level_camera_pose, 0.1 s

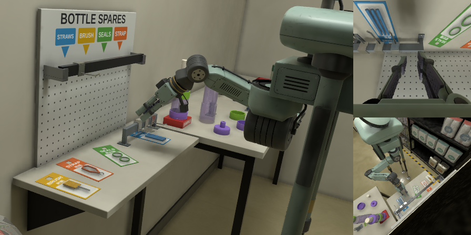R -57 387 1281, -61 75 25, -39 0 -92, 26. Base. Camera 508, 4 29 96, 99 -13 0
R486597570439575525461500408026 B500500500

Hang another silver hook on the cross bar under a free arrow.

R489603580440575526460500408026
